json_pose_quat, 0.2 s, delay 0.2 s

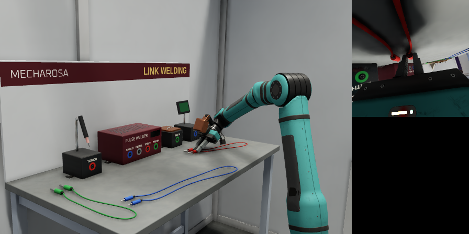R 711 -142 20, 13 76 -64, -99 16 0, 14. Base. Camera -324 1033 452, 70 -69 -17, -70 -71 2
{"arm": {"position": [0.711, -0.142, 0.020], "rotation": [0.324, -0.585, 0.691, 0.276], "gripper": 0.014}, "base": [0.000, 0.000, 0.000]}

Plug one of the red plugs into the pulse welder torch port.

{"arm": {"position": [0.711, -0.142, 0.058], "gripper": 0.000}}
